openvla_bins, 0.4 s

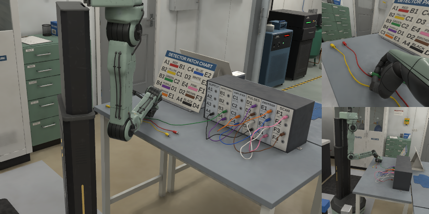R -108 63 2062, -42 78 46, 34 -33 88, 0, tips 22 40 129, 25 67 130, 8 52 83, -13 48 74. Base. Camera 831, 4 -93 -37

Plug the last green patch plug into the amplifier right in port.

132 121 124 128 128 128 1 128 128 128 128 128 128 128 128 125 128 129 125 128 128 128
